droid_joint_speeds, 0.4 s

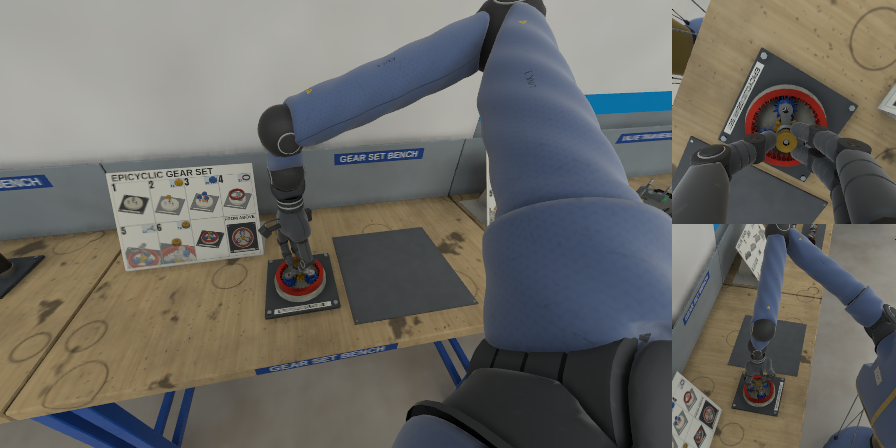R joints -55 137 56 129 -69 14 168, 595 -229 92, -1 0 -100, 100 6 -1, 16, tips 0 -20 176, 15 18 178, -15 20 178. Torso joints 612. Head -33 37. Camera 129 -53 588, 67 -43 -60, -54 -84 0

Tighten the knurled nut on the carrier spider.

[0.02, 0.00, -0.03, 0.00, 0.02, 0.00, -0.35, 0.90, 0.000, -0.017, 0.006, 0.000, 0.014, 0.004, 0.000, 0.014, 0.004, 0.000, 0.00, 0.00]
